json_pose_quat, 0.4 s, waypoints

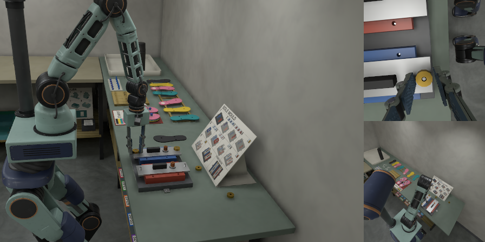R 340 96 816, 0 0 -100, -98 -18 0, 35. Base. Camera 137 -1208 1559, 27 87 -41, 96 -26 8
{"arm": {"position": [0.340, 0.096, 0.816], "rotation": [0.003, -0.768, 0.640, 0.000], "gripper": 0.035}, "base": [0.000, 0.000, 0.000]}

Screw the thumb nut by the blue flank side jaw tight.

{"arm": {"position": [0.341, 0.097, 0.816], "rotation": [0.002, -0.657, 0.754, -0.001], "gripper": 0.024}}
